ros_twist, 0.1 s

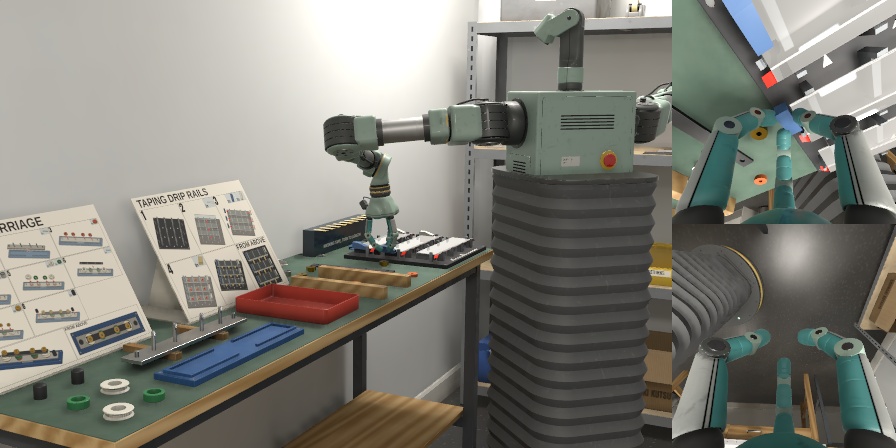R 406 -270 118, -6 0 -100, 27 -96 -2, 37, tips 0 -27 146, 23 14 147, -23 13 146. L 361 380 35, 1 -12 -99, 74 -66 9, 19, tips 0 19 146, 14 -9 145, -14 -9 145. Base. Camera -2028 1164 505, 95 -25 -16, -26 -97 0

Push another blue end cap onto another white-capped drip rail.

right_twist: {linear: {x: 0.000, y: 0.000, z: 0.000}, angular: {x: 0.00, y: 0.00, z: 0.00}}
right_gripper: {position: 0.037}
right_thumb: {thumb_x: 0.000, thumb_y: 0.000, thumb_z: 0.000}
right_index: {index_x: 0.000, index_y: 0.000, index_z: 0.000}
right_middle: {middle_x: 0.000, middle_y: 0.000, middle_z: 0.000}
left_twist: {linear: {x: 0.014, y: -0.016, z: 0.004}, angular: {x: 0.00, y: 0.00, z: 0.00}}
left_gripper: {position: 0.004}
left_thumb: {thumb_x: 0.000, thumb_y: 0.000, thumb_z: 0.000}
left_index: {index_x: 0.000, index_y: 0.000, index_z: 0.000}
left_middle: {middle_x: 0.000, middle_y: 0.000, middle_z: 0.000}
cmd_vel: {linear: {x: 0.000, y: 0.000}, angular: {z: 0.00}}
